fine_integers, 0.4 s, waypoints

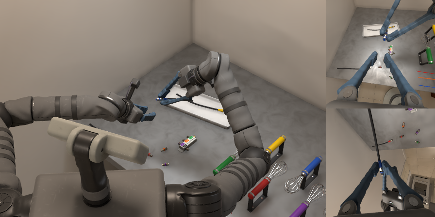R 631 -167 252, 18 70 -69, -81 -29 -51, 10. L 588 -106 226, 57 -44 -69, -71 -69 -14, 22. Camera -781 -170 1515, 73 0 -68, -3 -100 -4
63068,-16702,25173,-20325,11779,2686,1008,58756,-10584,22571,24912,-11316,11356,2195

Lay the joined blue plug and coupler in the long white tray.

67538,-24026,21300,-26205,4362,-3475,0,57698,-10965,14488,28742,-2035,12584,2195
